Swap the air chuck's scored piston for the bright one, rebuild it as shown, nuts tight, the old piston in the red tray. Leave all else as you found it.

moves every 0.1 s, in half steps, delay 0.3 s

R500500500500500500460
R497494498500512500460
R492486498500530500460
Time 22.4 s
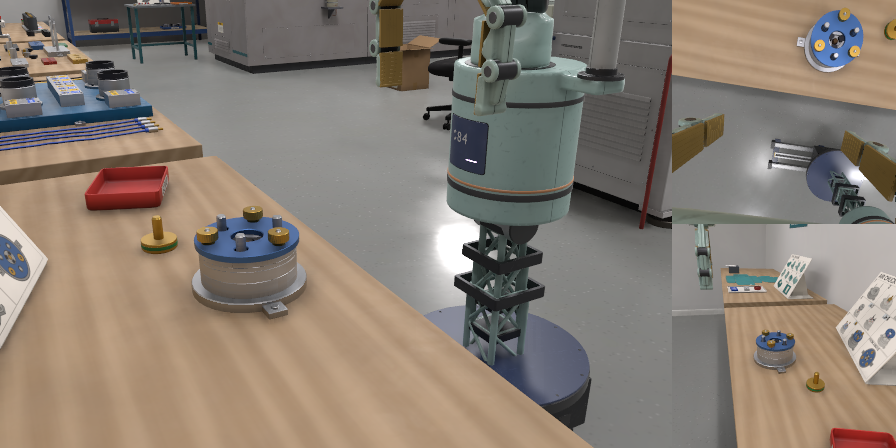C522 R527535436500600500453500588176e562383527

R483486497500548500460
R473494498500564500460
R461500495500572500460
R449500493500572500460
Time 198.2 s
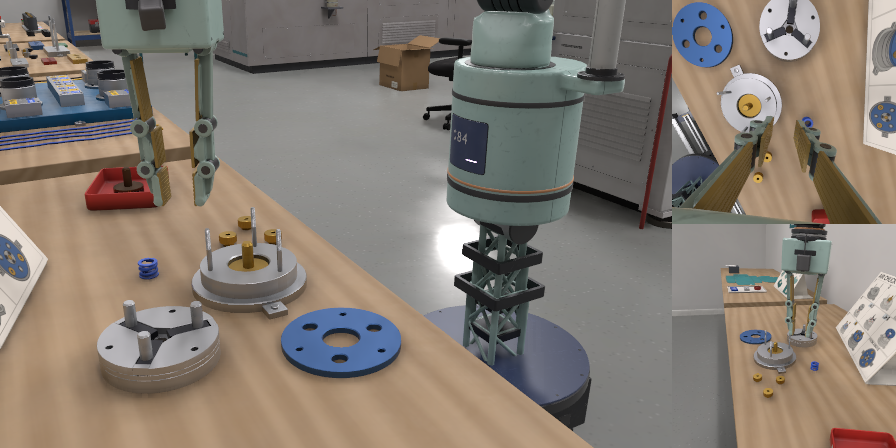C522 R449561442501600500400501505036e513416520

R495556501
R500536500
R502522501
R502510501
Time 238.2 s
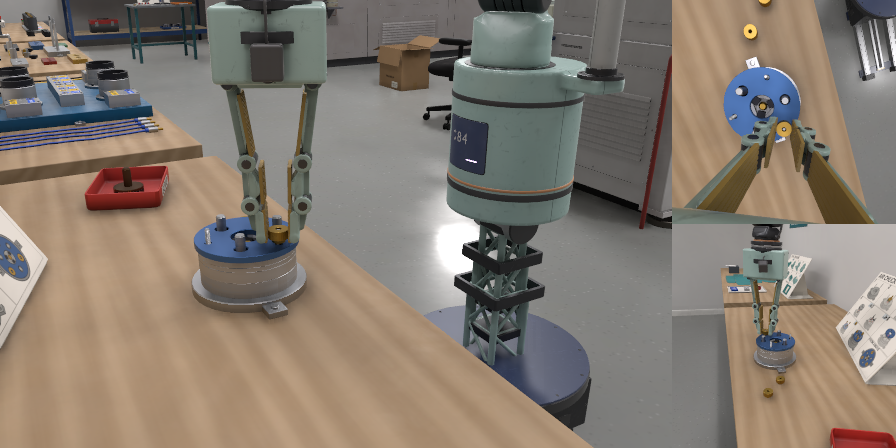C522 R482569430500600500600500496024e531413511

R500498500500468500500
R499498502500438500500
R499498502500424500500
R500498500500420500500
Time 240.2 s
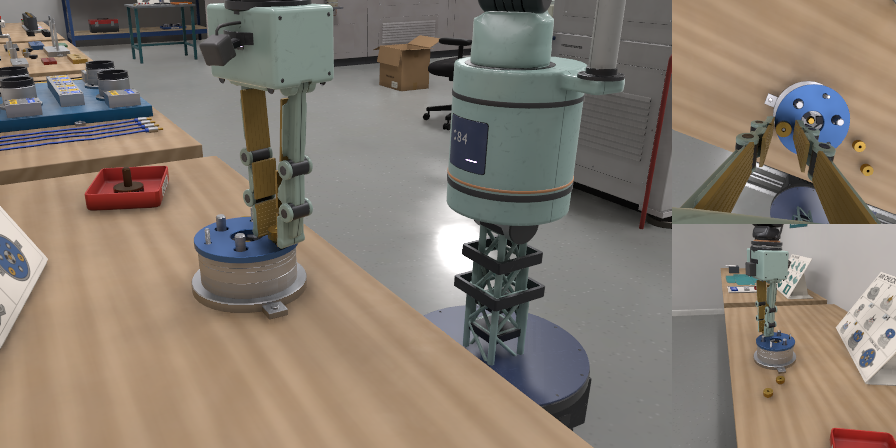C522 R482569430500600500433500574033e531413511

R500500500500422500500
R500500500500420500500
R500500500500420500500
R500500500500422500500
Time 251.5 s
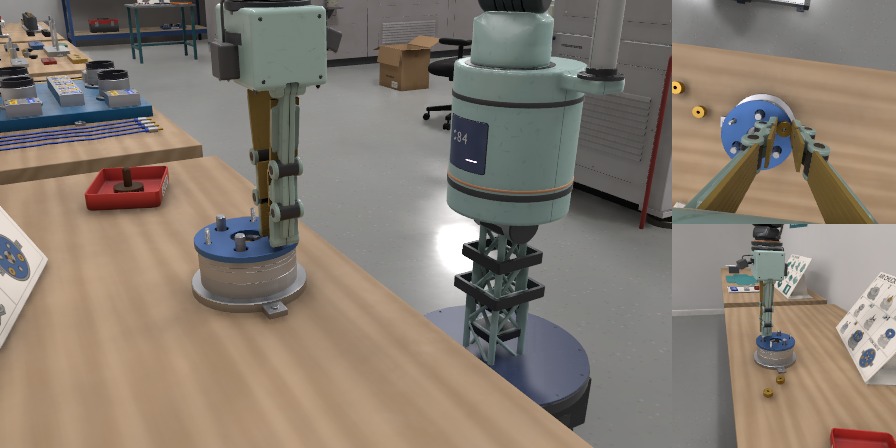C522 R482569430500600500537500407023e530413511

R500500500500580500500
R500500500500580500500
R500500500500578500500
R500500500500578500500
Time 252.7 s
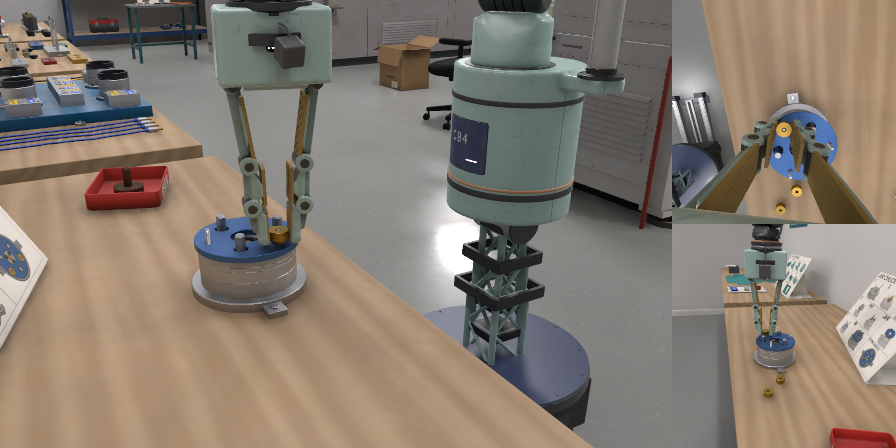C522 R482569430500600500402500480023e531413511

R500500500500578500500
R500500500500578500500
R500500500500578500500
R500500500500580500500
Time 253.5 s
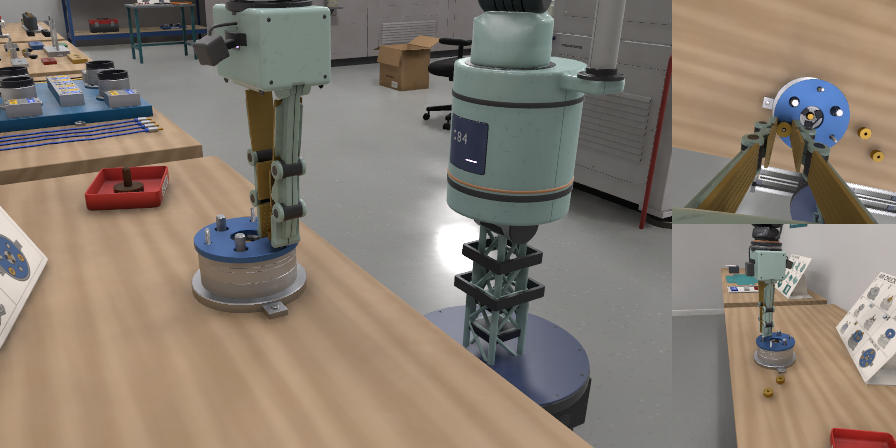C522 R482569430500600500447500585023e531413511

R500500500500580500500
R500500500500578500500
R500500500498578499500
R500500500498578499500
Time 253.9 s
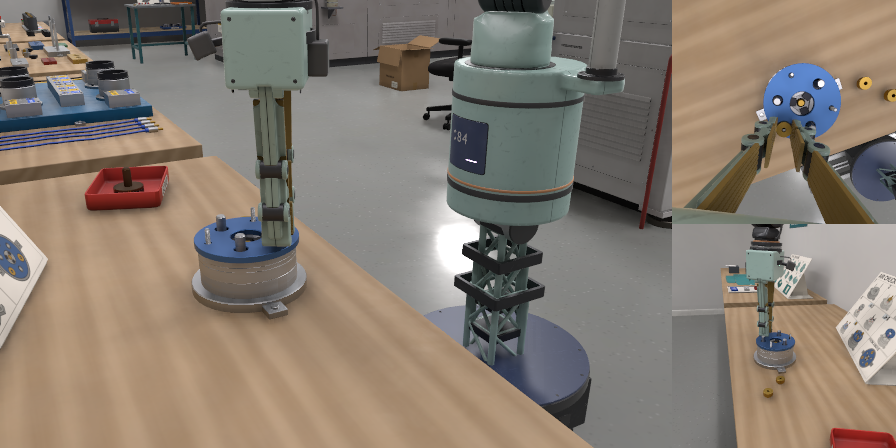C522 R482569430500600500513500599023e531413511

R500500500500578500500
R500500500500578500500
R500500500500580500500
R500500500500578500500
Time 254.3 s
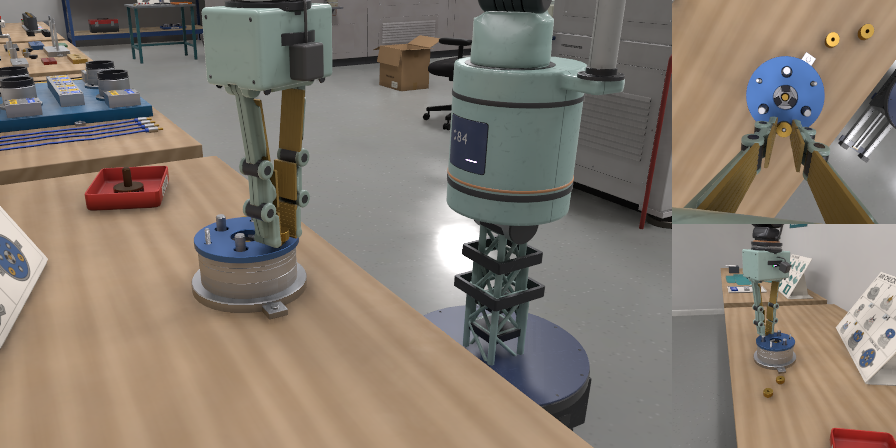C522 R482569430500600500562500579023e531413511

R500500500500578500500
R500500500500576500510
R500500500500548500500
hold
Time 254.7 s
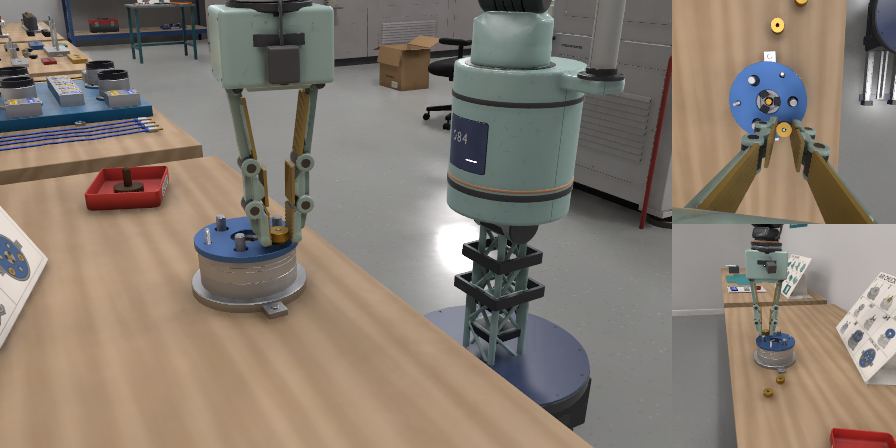C522 R482569430500600500597500522023e531413511

hold
R500500500500496500500
R500500500500470500500
R500500500500438500500
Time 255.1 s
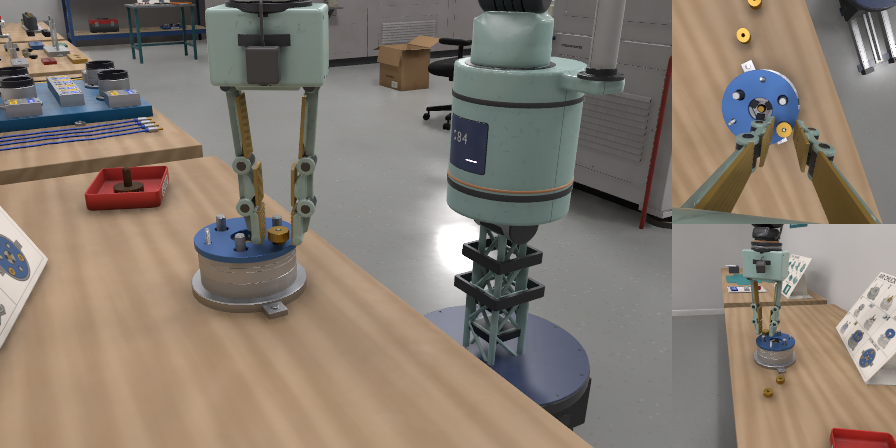C522 R482569430500600500600500493033e531413511

R500500500500422500500
R500500500500420500500
R500500500500422500500
R500500500500422500500
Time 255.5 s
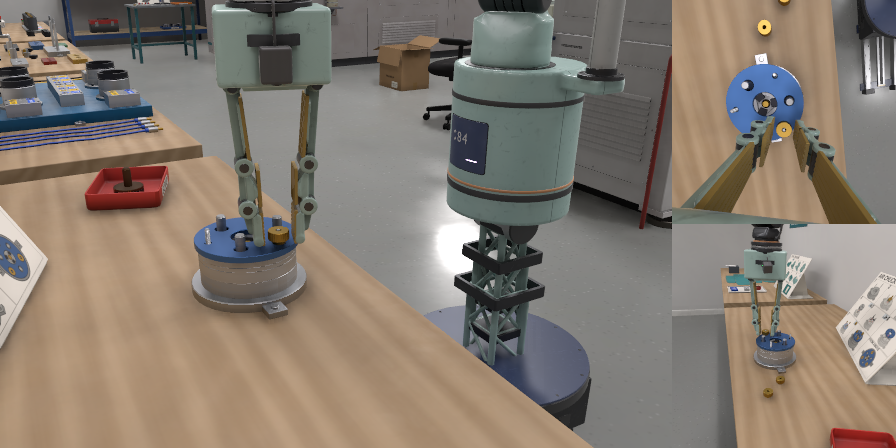C522 R482569430500600500597500524033e531413511

R500500500500422500500
R500500500500422500500
R500500500500420500500
R500500500500422500500
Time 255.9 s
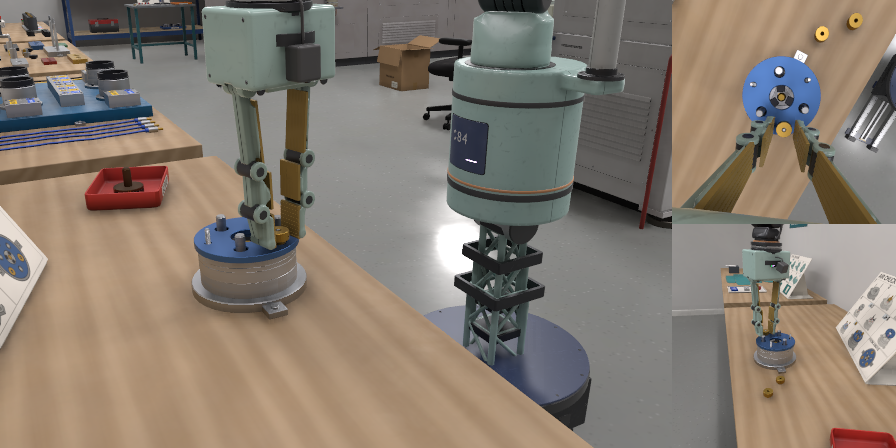C522 R482569430500600500566500575033e531413511

R500500500500422500500
R500500500500422500500
R499500502500422500500
R499500502500420500500
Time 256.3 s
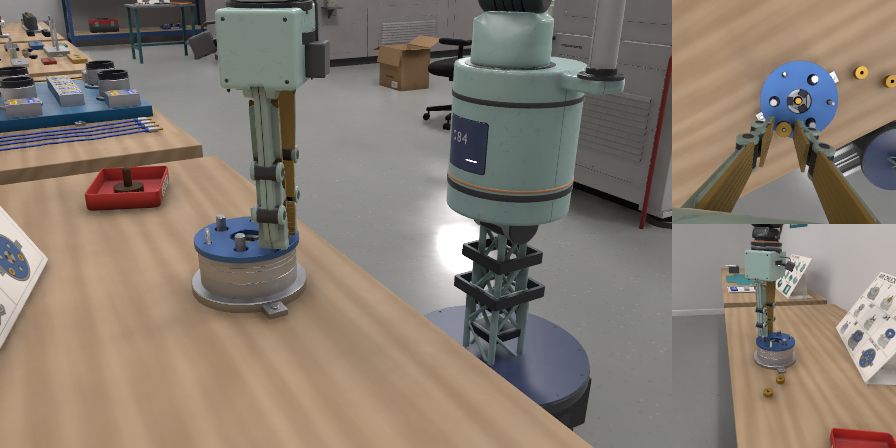C522 R482569430500600500511500599033e531413511

R500500500500420500500
R501500498500422500500
R500500500500422500500
R500500500500422500500
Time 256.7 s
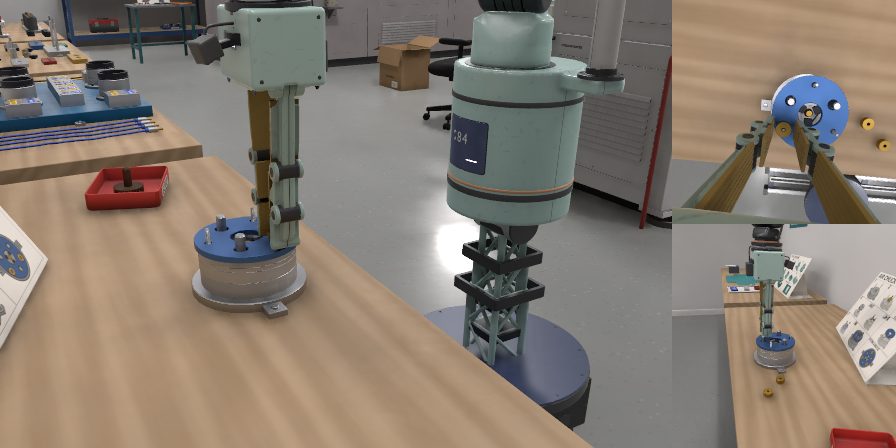C522 R482569430500600499451501587033e530413511

R500500500500422500500
R500500500500422500500
R500500500500422500500
R500500500500422500500
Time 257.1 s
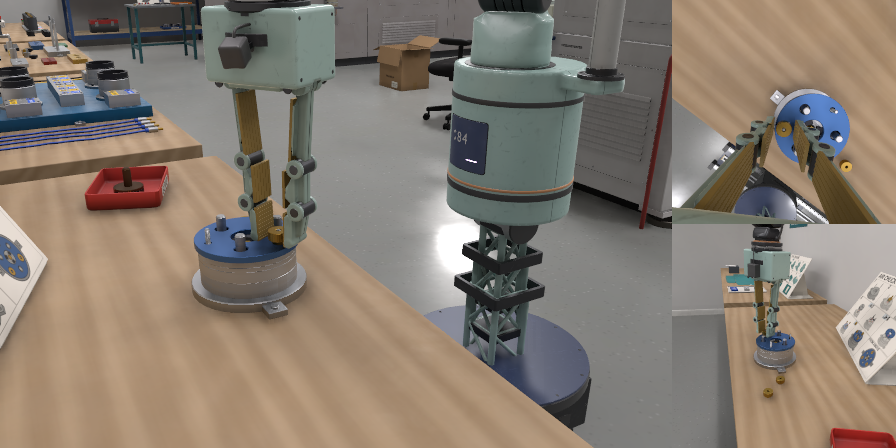C522 R482569430500600499414501551033e530413511

R500500500499422502500
R498500499499422502500
R500500500500422500500
R500500500500422500500
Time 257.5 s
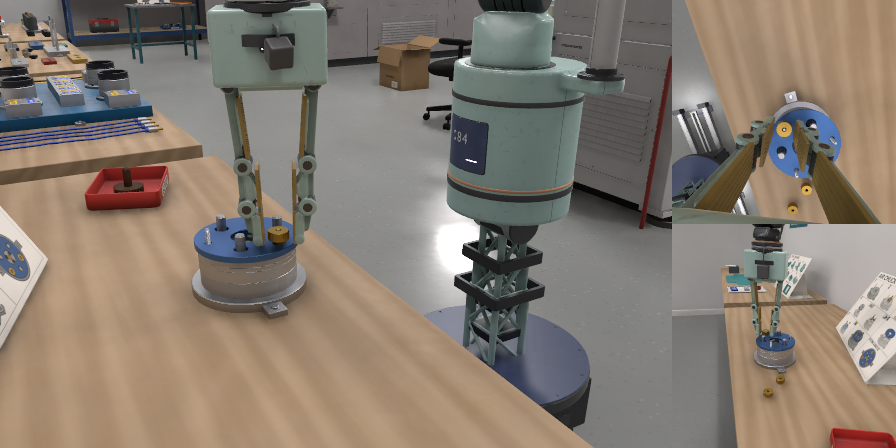C522 R482569430501600500401501485033e530413511

R500500500500422500500
R500498500500422500500
R500500500500422500500
R500500500500422500500
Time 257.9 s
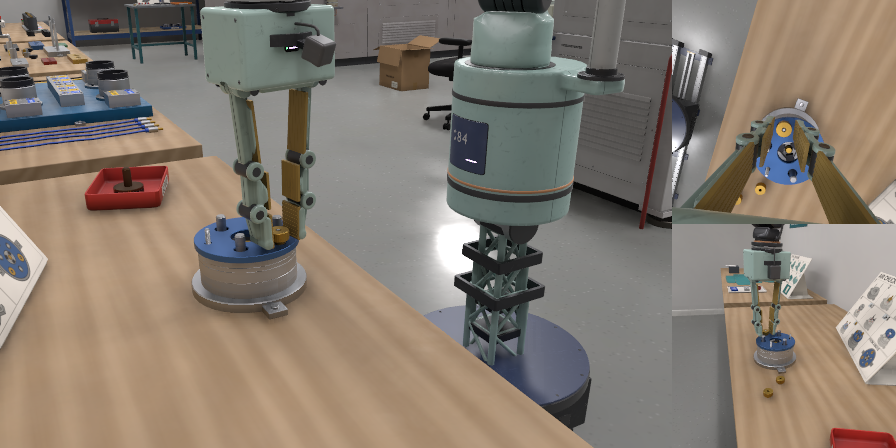C522 R482569430500600500427500431033e530413511

R500500500500422500500
R500502500500422500500
R500500500499422502500
R500500500499420502500
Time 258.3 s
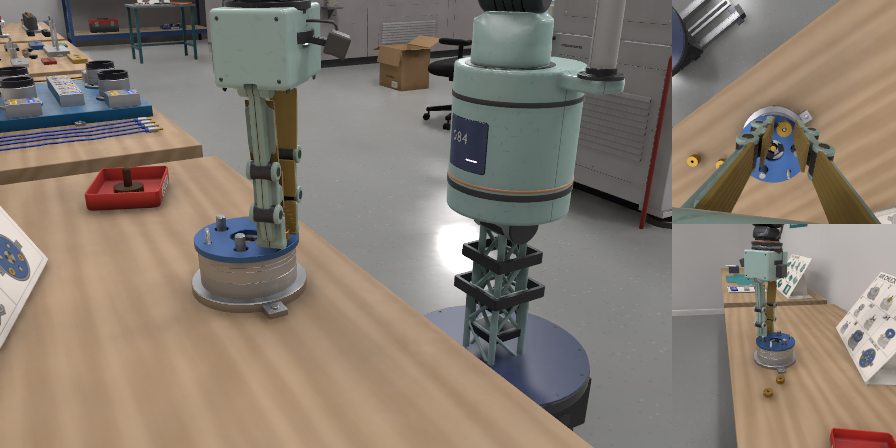C522 R482569430500600500472500404033e530413511

R500498500500424500500
R500500500500450500500
R500500500500482500500
R500500500
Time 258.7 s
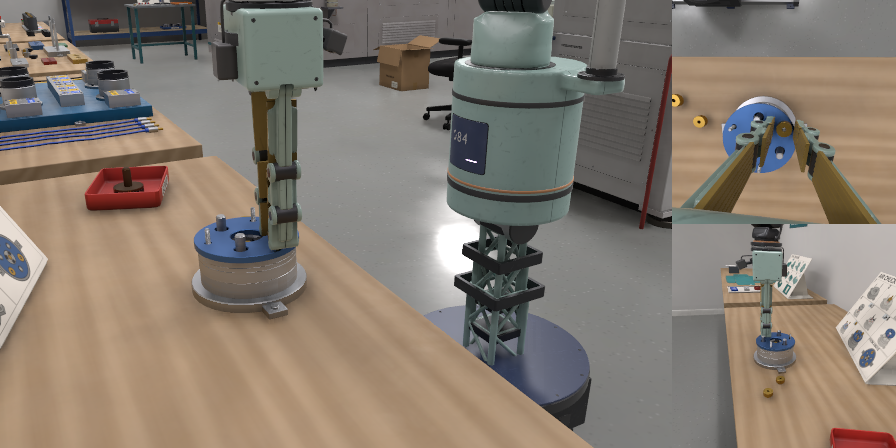C522 R482569430500600500533500406033e531413511

R500500500500500500484
hold
hold
hold
hold
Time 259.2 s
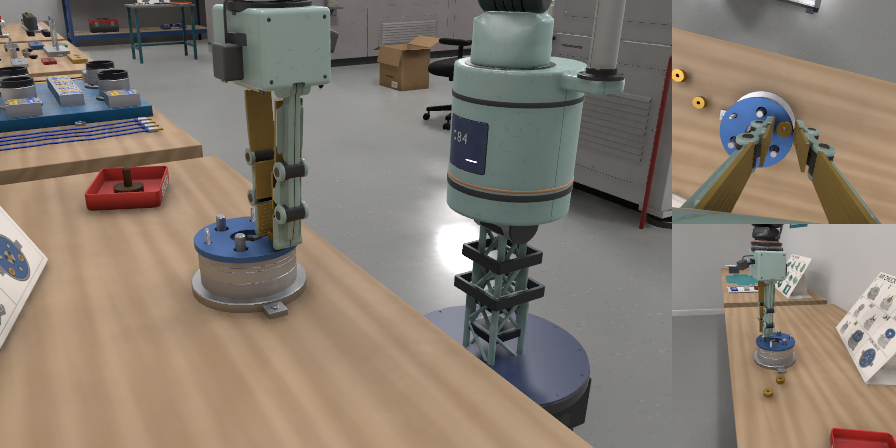C522 R482569430500600500553500415033e531413511

hold
R500500500500500500492
hold
hold
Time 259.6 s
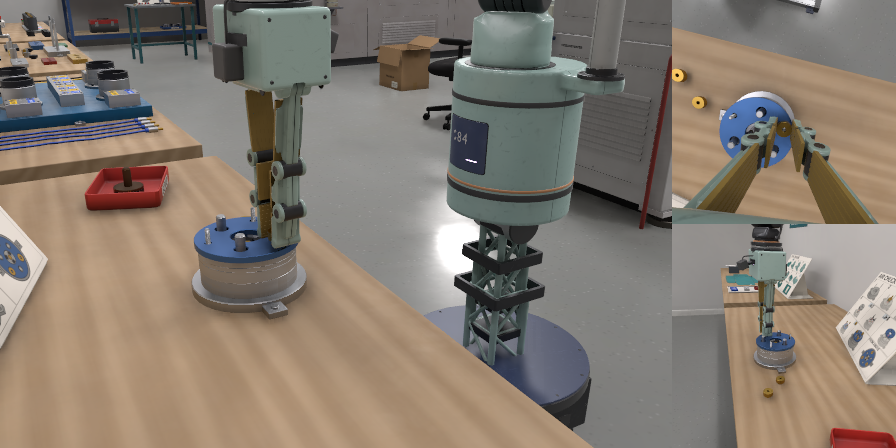C522 R482569430500600500553500415023e531413511

R500500500500534500500
R500500500500568500500
R500500500500580500500
R500500500500578500500
R500500500501578498500
R500500500500578500500
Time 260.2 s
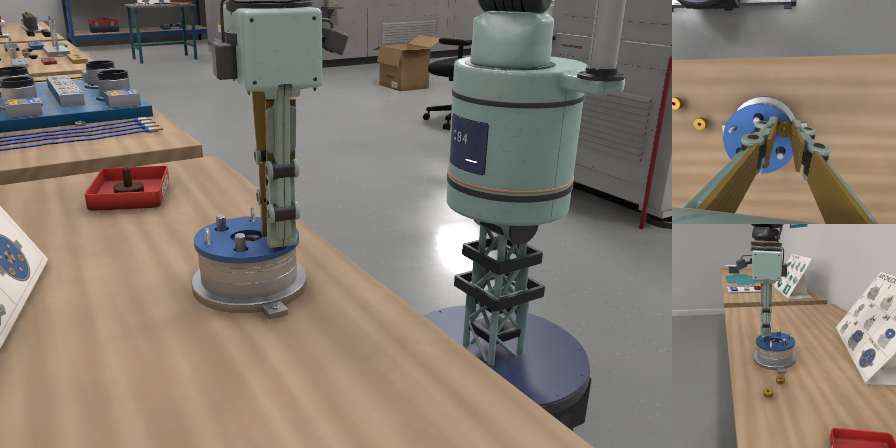C522 R482569430500600500523500403023e531413511

R500500500500580500500
R500500500500578500500
R500500500498578499500
R500500500500578500500
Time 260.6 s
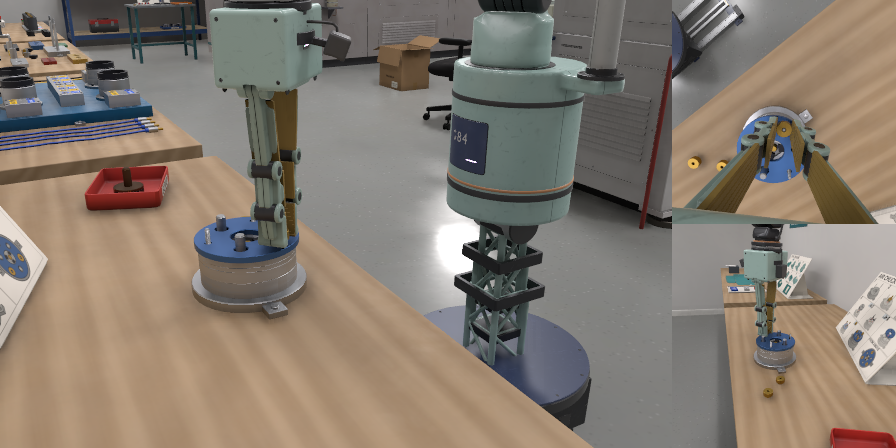C522 R482569430500600500463500407023e531413511

R500500500500578500500
R500500500500578500500
R500500500500580500500
R500500500500578500500
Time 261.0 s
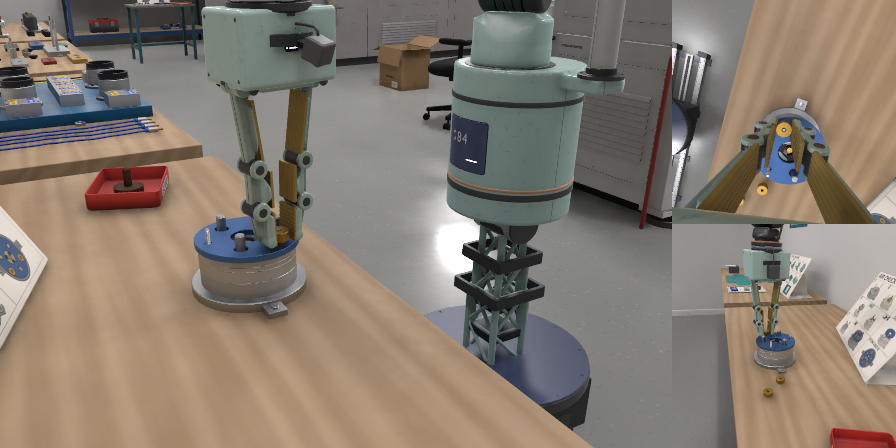C522 R482569430500600500417500445023e531413511

R500500500500578500500
R500500500500578500500
R500500500500578500500
R500500500500578500500
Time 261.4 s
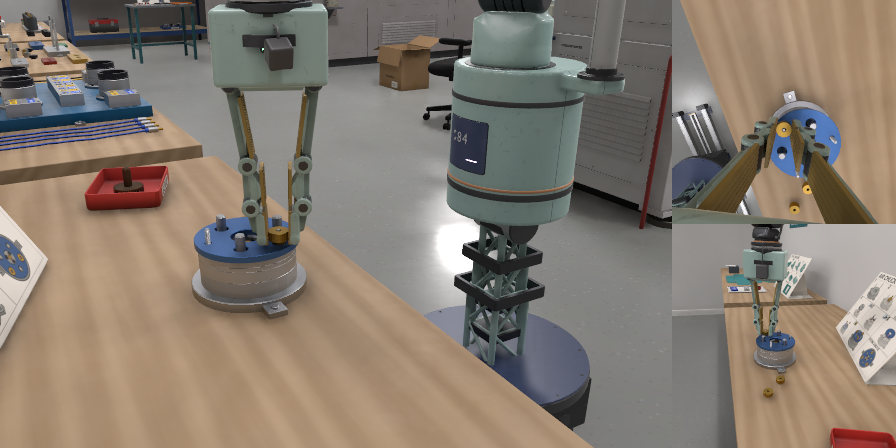C522 R482569430500600500400500502023e531413511

R500500500498578499500
R500500500498578499500
R500500500500578500500
R500500500501580498500
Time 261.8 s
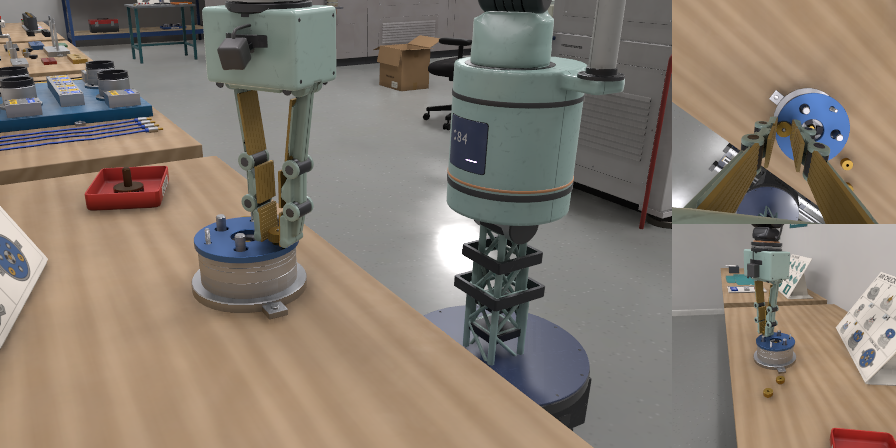C522 R482569430500600500419500559023e531413510

R500500500501580498500
R500500500500578500500
R500500500500578500500
R500500500500578500500
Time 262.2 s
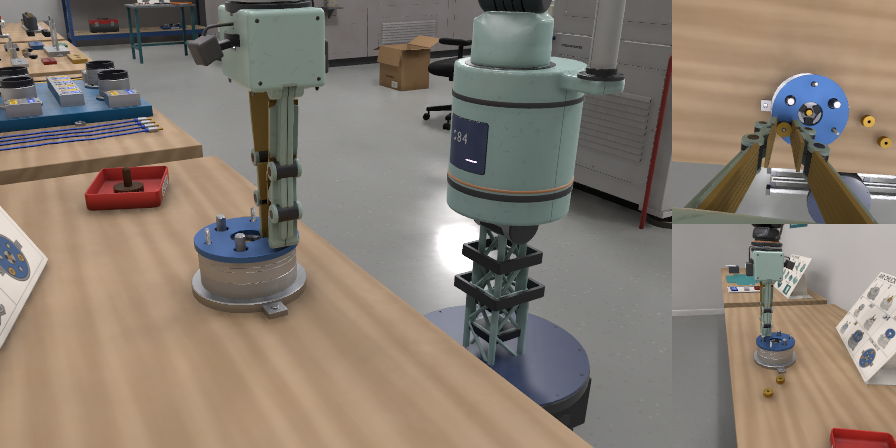C522 R482569430500600500468500595023e530413511

R500500500500578500500
R500500500500578500500
R500500500500580500500
R500500500500578500500
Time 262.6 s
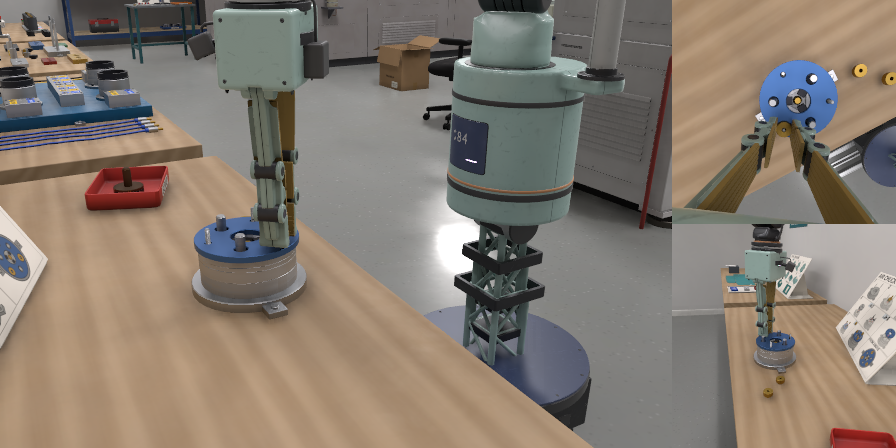C522 R482569430500600500520500598023e530413511

R500500500500578500500
R500500500500578500500
R500500500500578500500
R500500500500578500500
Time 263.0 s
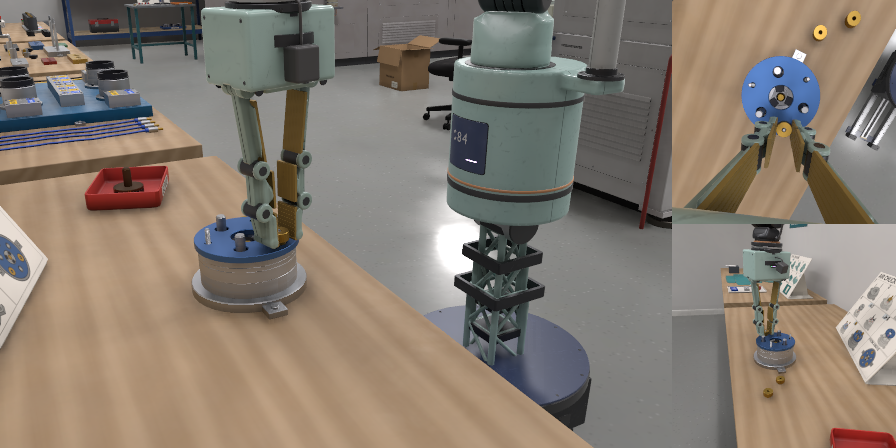C522 R482569430500600500578500563023e530413511

R500500500500576500510
R500500500500548500500
R500500500500516500500
hold
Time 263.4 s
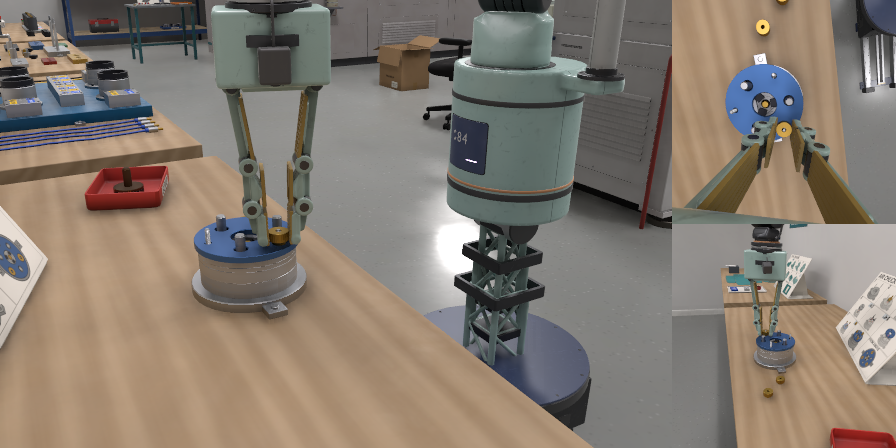C522 R482569430500600500600500508023e531413511

R500500500500496500500
R500500500500470500500
R500500500500438500500
R500500500500424500500
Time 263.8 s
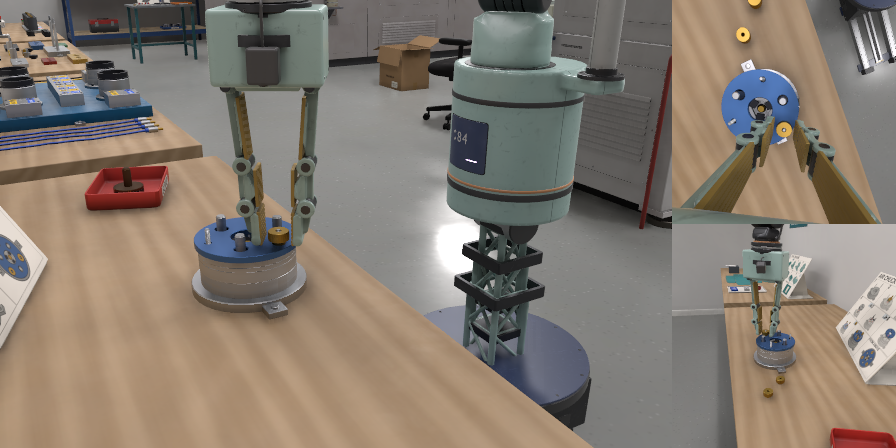C522 R482569430500600500600500493033e531413511

R500500500500422500500
R500500500500422500500
R500500500500422500500
R500500500500422500500
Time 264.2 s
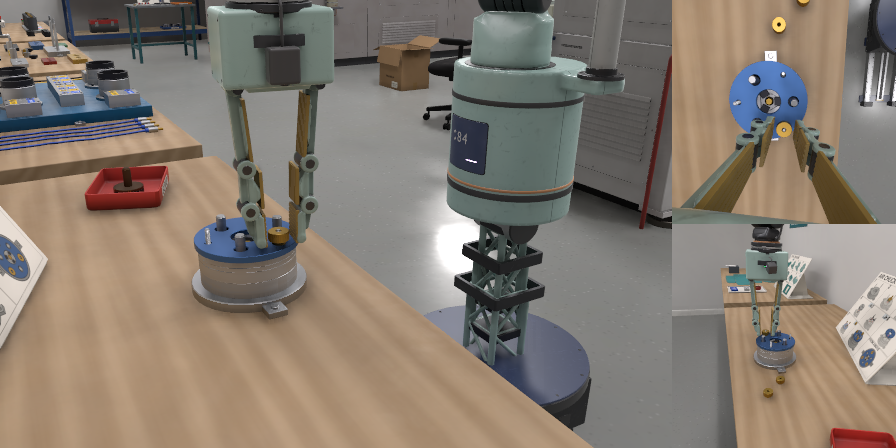C522 R482569430500600500592500538033e531413511

R500500500500422500500
R500500500500422500500
R500500500500422500500
R499500502500422500500
